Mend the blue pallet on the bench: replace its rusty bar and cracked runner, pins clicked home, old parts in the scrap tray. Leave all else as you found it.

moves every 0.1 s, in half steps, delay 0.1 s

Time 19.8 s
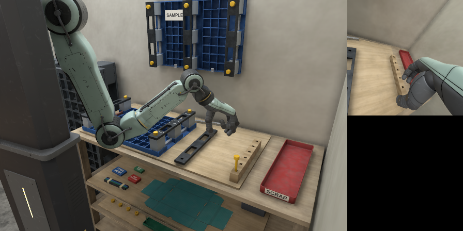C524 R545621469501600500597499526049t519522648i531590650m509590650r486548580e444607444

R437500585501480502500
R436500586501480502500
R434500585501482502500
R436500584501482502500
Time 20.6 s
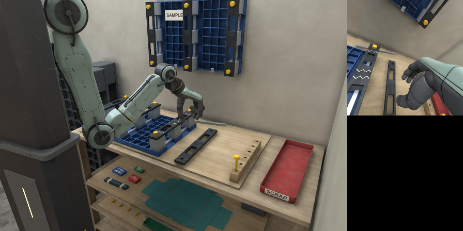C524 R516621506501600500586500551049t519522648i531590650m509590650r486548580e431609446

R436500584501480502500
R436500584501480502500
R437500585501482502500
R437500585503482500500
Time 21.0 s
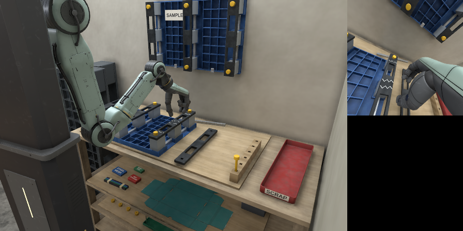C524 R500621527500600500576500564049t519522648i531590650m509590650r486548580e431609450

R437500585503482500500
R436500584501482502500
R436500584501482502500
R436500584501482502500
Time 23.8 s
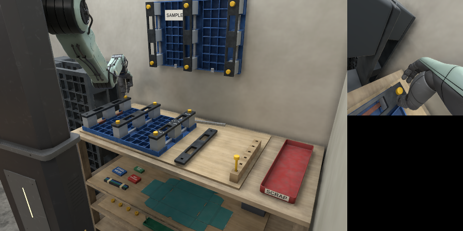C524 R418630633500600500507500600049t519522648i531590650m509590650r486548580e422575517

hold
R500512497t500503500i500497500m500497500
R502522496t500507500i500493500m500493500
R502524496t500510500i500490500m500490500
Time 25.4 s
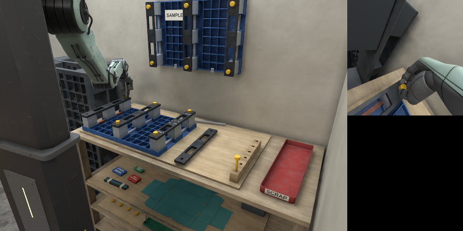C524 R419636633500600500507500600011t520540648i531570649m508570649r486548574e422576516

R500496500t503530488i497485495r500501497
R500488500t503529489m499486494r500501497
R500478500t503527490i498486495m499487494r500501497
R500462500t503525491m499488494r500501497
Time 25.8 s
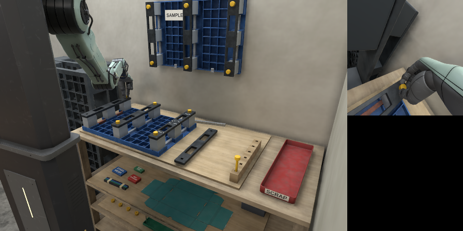C524 R419635633500600500507500600011t520540648i531571650m508571650r486550570e422577516

R501446502t502523492i498487495r500501498
R502432499t502521493i497489496m500490496r500502499
R500428497t502520493r500501499
R500422500t502520493i497490496m500491496
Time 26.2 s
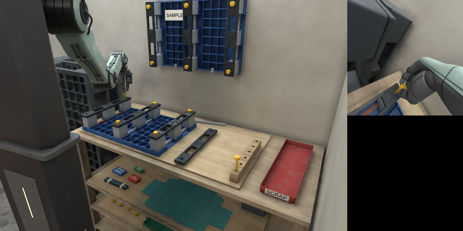C524 R419623633500600501507499600011t519540648i531570650m508570650r486552568e422576516

R502418499
R510418490498502501500
R523424474498504501500
R542450454497508500500t502522492i498488496m499489495
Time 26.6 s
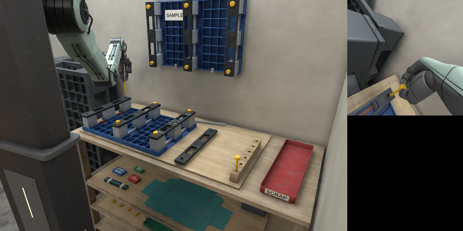C524 R420605631500600501508499600011t520540648i531571650m508571650r486552567e422574518

R559478436497510500500
R566496425498512501500t502523492
R570500421500514500500
R570502421499514498500t502522492
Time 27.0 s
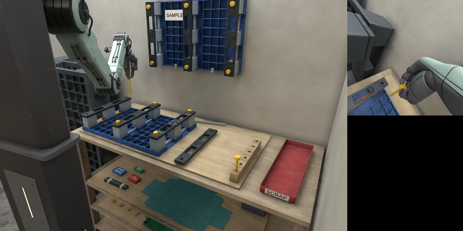C524 R433600617499600501517499599011t519540648i531570650m508570650r486552567e427581511

R570502421497514500500
R571502421497514500500
R571502421497512500500
R571502421497512500500
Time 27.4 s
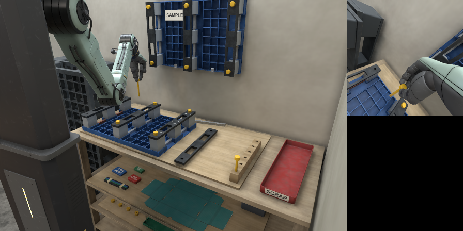C524 R448599600500600501527499596011t519540648i531570650m508570650r486552567e432590500

R571502421497514500500
R571502421497514500500
R570502424497514500500
R564502432497512500500
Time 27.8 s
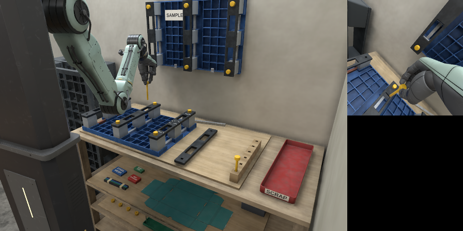C524 R464599582500600501536499593011t519540648i531570650m508570650r486552567e437596490

R553504441497510500500
R535506460
R520506477497504500500
R509504493
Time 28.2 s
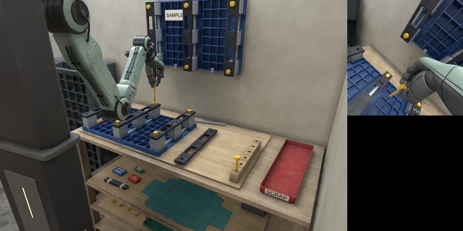C524 R473600571500600500542500591011t519540648i531570650m508570650r486552567e440599483

hold
hold
hold
B500500499
B499500491
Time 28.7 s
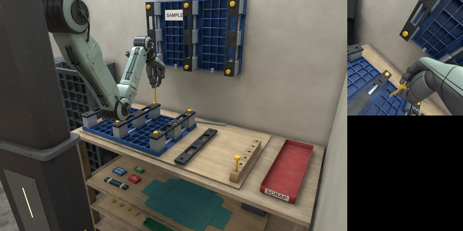C524 R474600571500600499543501590011t519540648i531570650m508570650r486552567e440599482

B497500477
R503500497t502521493 B496500467
B496500467
B498500477
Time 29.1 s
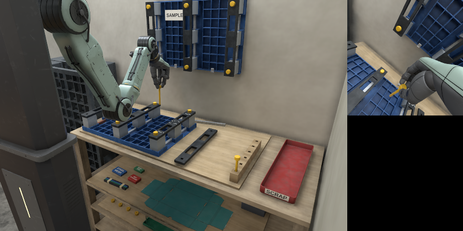C524 R482600566500600499548501588011t519540648i531570650m508570650r486552567e443599480

R499500501 B500500490
R496500504 B501500491
B503500481
R501500499 B504500468
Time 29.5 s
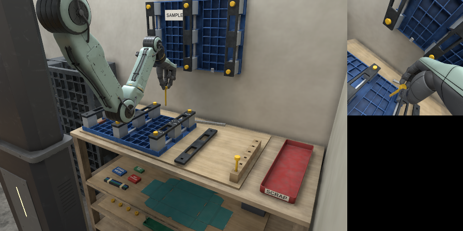C524 R490600562500600499553501585011t519540648i531570650m508570650r486552567e447599477

R506500497 B506500458
B507500450
B508500445
R500500500 B508500442
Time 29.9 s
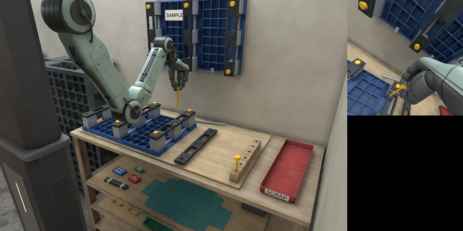C524 R508600553500600500562501578011t519540648i531570650m508570650r486552567e454599475

B508500441
B508500442
B508500446
B507500453
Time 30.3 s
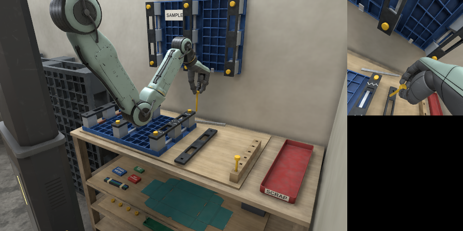C524 R535600535499600500577501564011t519540648i531570650m508570650r486552567e468599469

B505500462
B504500472
R497498501501500498500 B502500483
R497500503
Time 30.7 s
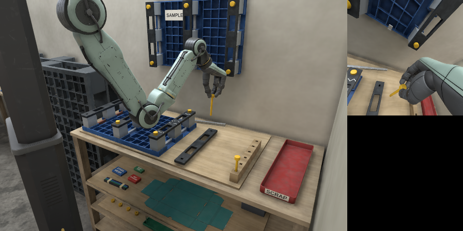C524 R547600524499600500583501556011t519540648i531570650m508570650r486552567e473599465

hold
hold
hold
hold
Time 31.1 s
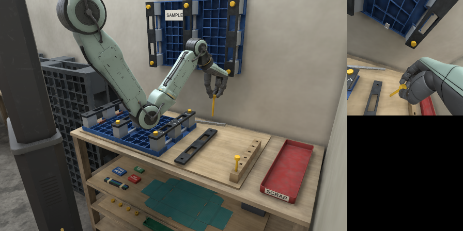C524 R548600523500600500584500555011t519540648i531570650m508570650r486552567e472599465

hold
R500498500
Re505504504
Re510512508
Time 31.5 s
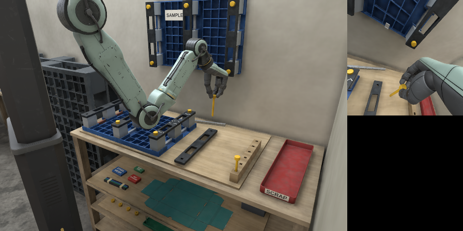C524 R548600523500600500584500555011t519540648i531570650m508570650r486552567e473600465

Re514518509
Re514516509
R500500500e510514508
hold
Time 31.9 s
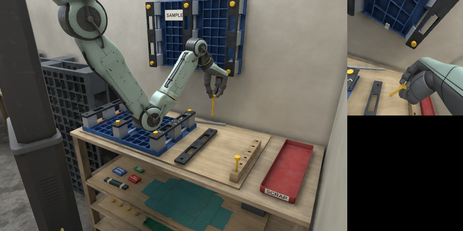C524 R548600523500600500584500555011t519540648i531570650m508570650r486552567e475603466

hold
hold
hold
R507502494500502500500
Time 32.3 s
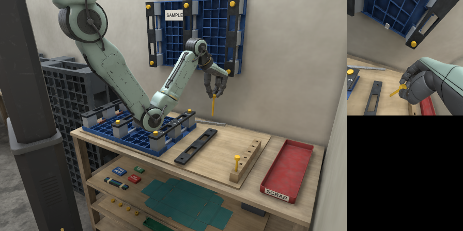C524 R548600523500600500584500555011t519540648i531570650m508570650r486552567e476603467

R518502487500504500500
R537510475500506500500
R554520463501510498500
R569526451501514498500
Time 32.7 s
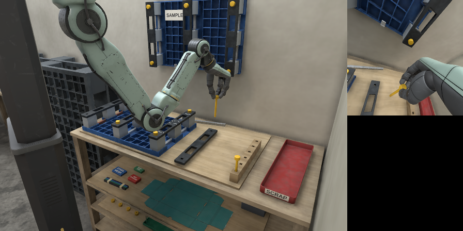C524 R552601520500600500585500553011t519540648i531570650m508570650r486552567e477603466

R578530446501516498500
R580530444501516498500t501520493i497488495
R580532444501516496500
R580530444501518496500
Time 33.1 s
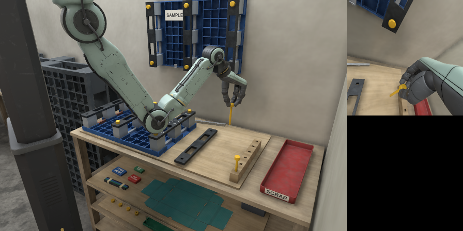C524 R571608507501600501591499541011t519540648i531570650m508570650r486552567e483602460

R580532446501518496500t502522492i498487495
R574538451500514496500
R560546458499512497500t503523492m499488494
R537546475501508498500
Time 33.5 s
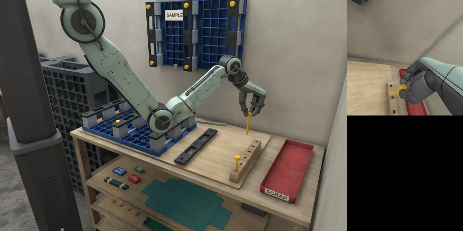C524 R586615497502600501595498531011t519540648i531570649m508570650r486552567e487600457

R514542490
R503528499499502497500
R500510500
hold
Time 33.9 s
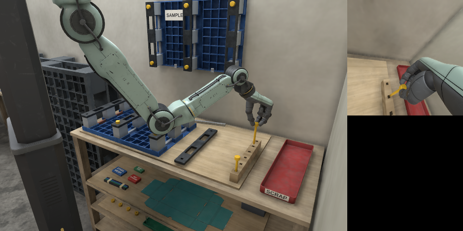C524 R591624493503600501596497527011t519540648i531570649m507570649r486552567e487601455

hold
R496506500499500502500
R494512500499500504500
R496514500
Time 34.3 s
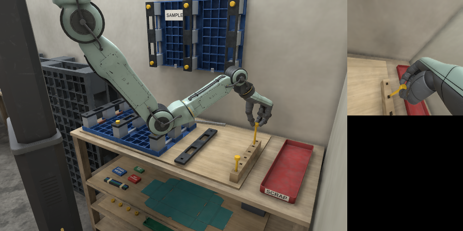C524 R591625493502600501596497527011t519540648i531570649m507570649r486552567e486601455

R497514501
R500512500
R500510500
R500506500
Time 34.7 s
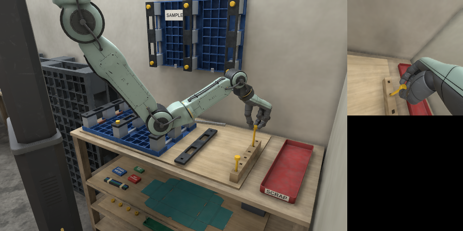C524 R591628493501600500596499527011t519540648i531570649m507570649r486552567e486601455

hold
hold
R498522499t502518494i497490496m500491496
R498542499t500506499i499496499m500497499
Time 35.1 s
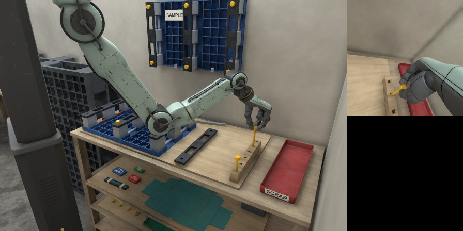C524 R591629493501600500596499527011t519540648i531570649m507570649r486552567e485601455

R500544500t500499500i501500500m500501500
R502532501i501501500
R500518500m500501500
Rt500500499i499501500m500501500
